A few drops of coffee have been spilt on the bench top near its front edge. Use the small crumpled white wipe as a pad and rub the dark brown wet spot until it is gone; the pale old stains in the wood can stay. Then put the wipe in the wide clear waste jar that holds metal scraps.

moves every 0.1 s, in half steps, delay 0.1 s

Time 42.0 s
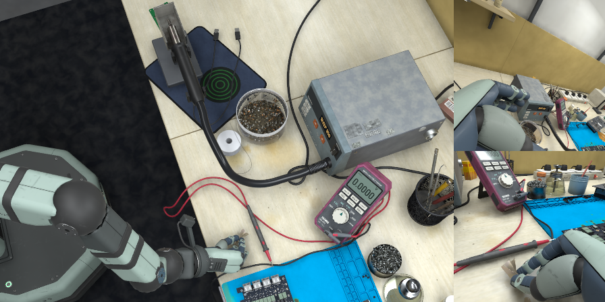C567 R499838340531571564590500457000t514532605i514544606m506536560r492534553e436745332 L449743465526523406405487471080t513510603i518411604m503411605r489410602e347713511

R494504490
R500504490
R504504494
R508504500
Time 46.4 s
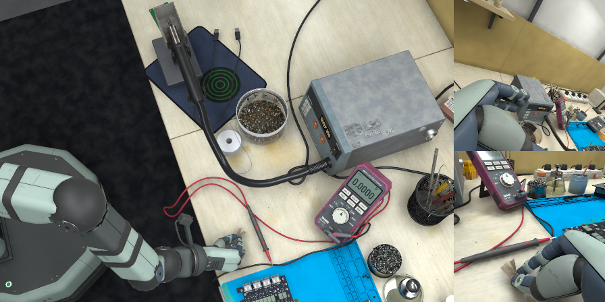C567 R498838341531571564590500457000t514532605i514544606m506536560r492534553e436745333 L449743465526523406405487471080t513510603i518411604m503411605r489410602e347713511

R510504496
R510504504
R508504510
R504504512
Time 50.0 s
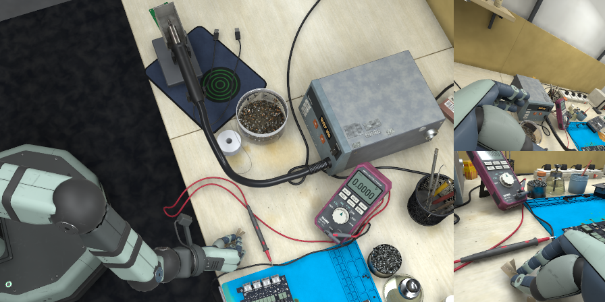C567 R498838340531571564590500457000t514532605i514544606m506536560r492534553e436745333 L449743465526523406405487471080t513510603i518411604m503411605r489410602e347713511

R508504494
R508504502
R506504508
R502504514
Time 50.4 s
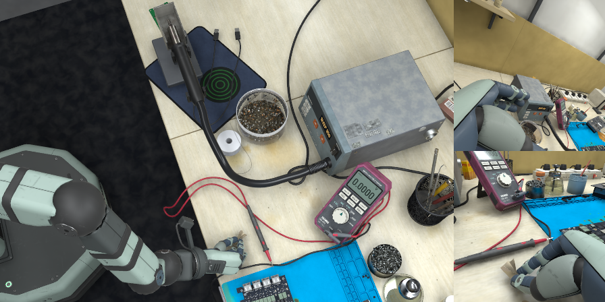C567 R498838340531571564590500457000t514532605i514544606m506536560r492534553e436745332 L449743464526523406405487471080t513510603i518411604m503411605r489410602e347713511

R498504514
R494504508
R490504500
R492504494
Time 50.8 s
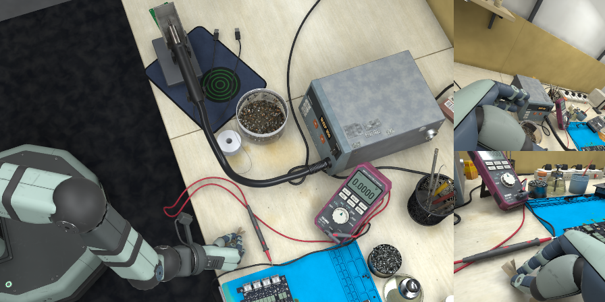C567 R497838341531571564590500457000t514532605i514544606m506536560r492534553e436745333 L449743465526523406405487471080t513510603i518411604m503411605r489410602e347713511

R496504492
R502504494
R504504496
R506504500
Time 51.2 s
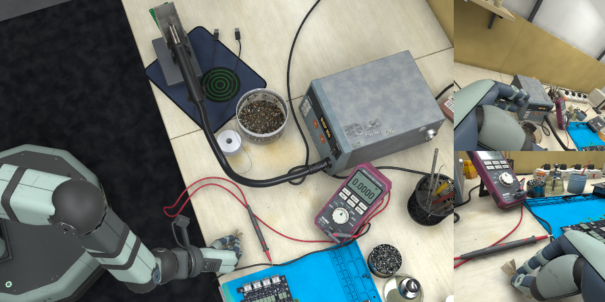C567 R496838340531571564590500457000t514532605i514544606m506536560r492534553e436744332 L449743465526523406405487471080t513510603i518411604m503411605r489410602e347713511

R506504506
R502504510
R498504510
R492504506
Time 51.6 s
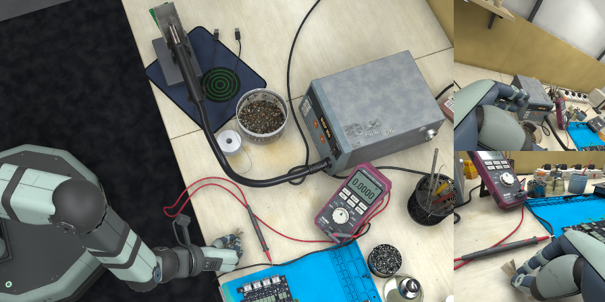C567 R497838341531571564590500457000t514532605i514544606m506536560r492534553e436744332 L449743465526523406405487471080t513510603i518411604m503411605r489410602e347713511

R488504502
R488504494
R490504488
R494504488
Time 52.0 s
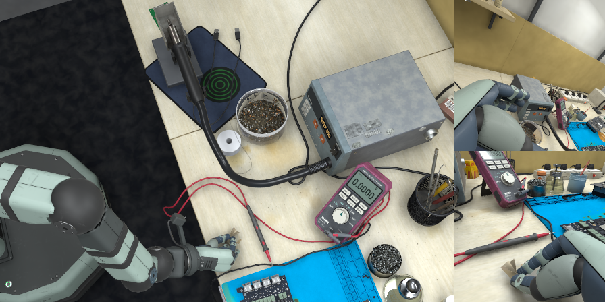C567 R494838340531571564590500457000t514532605i514544606m506536560r492534553e436744332 L449743465526523406405487471080t513510603i518411604m503411605r489410602e347713511

R500504490
R504504496
R504504502
R504504508
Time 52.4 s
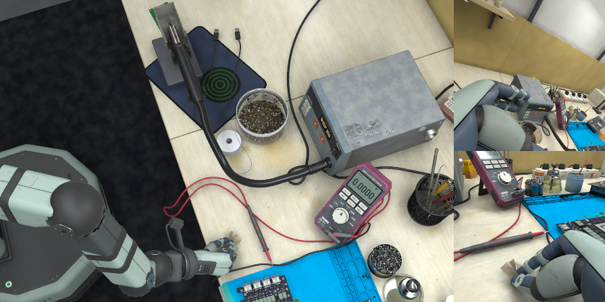C567 R493838339531571564590500457000t514532605i514544606m506536560r492534553e435744331 L449743465526523406405487471080t513510603i518411604m503411605r489410602e347713511

R502504510
R498504508
R494504504
R492504498
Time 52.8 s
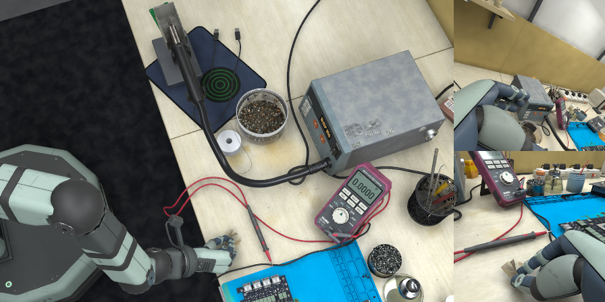C567 R493838340531571564590500457000t514532605i514544606m506536560r492534553e435744332 L449743465526523406405487471080t513510603i518411604m503411605r489410602e347713511

R494504494
R498504490
R504504490
R508504496
